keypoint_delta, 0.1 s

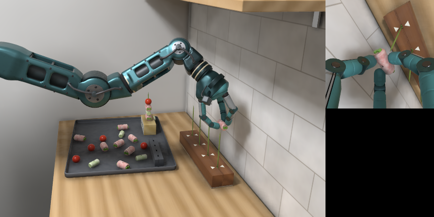R 184 388 946, 38 92 7, -66 21 72, 18, tips 0 -14 150, 20 11 152, -13 7 150. Base. Camera 587, 0 35 94, 100 -1 0

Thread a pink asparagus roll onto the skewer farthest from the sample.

R496503500491503502511497482t500502498i489494495m504498497 B500500500
